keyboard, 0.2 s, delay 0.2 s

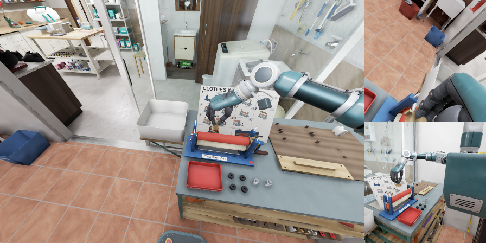R 137 371 356, -1 100 1, -99 -1 15, 4, tips 15 35 124, 22 54 126, 4 56 125, -13 60 121, -28 57 109. Base. Camera 636, 0 72 69, 100 0 0

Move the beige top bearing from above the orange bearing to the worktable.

> d41 s22 x4 thumb 1 2 0 index 0 -1 0 ring 1 -1 0
